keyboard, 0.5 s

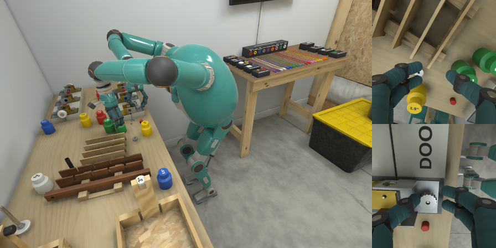R -306 524 967, 0 100 0, 90 0 45, 30, tips 0 -28 147, 12 19 147, -12 19 146. L -349 466 713, 0 100 0, -68 0 73, 34, tips 0 26 146, 12 -25 146, -12 -25 146. Base. Camera 1443, -4 57 82, 100 7 0

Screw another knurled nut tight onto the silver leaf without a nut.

R> a16 s29 e15 x17
